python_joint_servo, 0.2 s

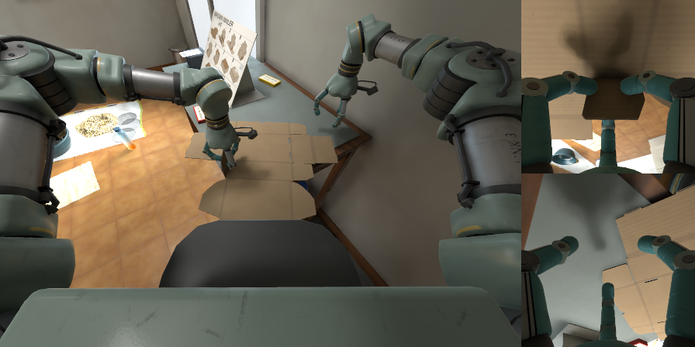R joints 100 25 -106 50 -108 105 46, 652 -262 100, 0 0 -100, -56 83 0, 77, tips 0 -47 147, 41 23 147, -40 23 147. L joints 104 27 -110 105 -107 87 -104, 477 109 52, 0 0 -100, -89 -45 0, 30, tips 0 24 133, 20 -11 133, -20 -11 133. Torso joints 288. Base. Head 0 54. Camera 101 0 494, 59 0 -81, 0 -100 0
right.servo_j([1.753, 0.443, -1.855, 0.881, -1.888, 1.826, 0.807])
right.gripper.move(0.077)
right.move_thumb(0.000, -0.047, 0.147)
right.move_index(0.041, 0.023, 0.147)
right.move_middle(-0.040, 0.023, 0.147)
left.servo_j([1.815, 0.479, -1.923, 1.838, -1.872, 1.526, -1.816])
left.gripper.move(0.030)
left.move_thumb(0.000, 0.024, 0.133)
left.move_index(0.020, -0.011, 0.133)
left.move_middle(-0.020, -0.011, 0.133)
torso.move(0.288)
base.move(0.000, 0.000, 0.000)
head.move(-0.003, 0.937)

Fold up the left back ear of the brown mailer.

right.servo_j([1.753, 0.443, -1.855, 0.883, -1.888, 1.826, 0.807])
left.servo_j([1.887, 0.481, -1.902, 1.829, -1.816, 1.584, -1.865])
left.gripper.move(0.038)
left.move_thumb(0.000, 0.028, 0.133)
left.move_index(0.023, -0.013, 0.133)
left.move_middle(-0.023, -0.014, 0.133)
head.move(-0.006, 0.936)
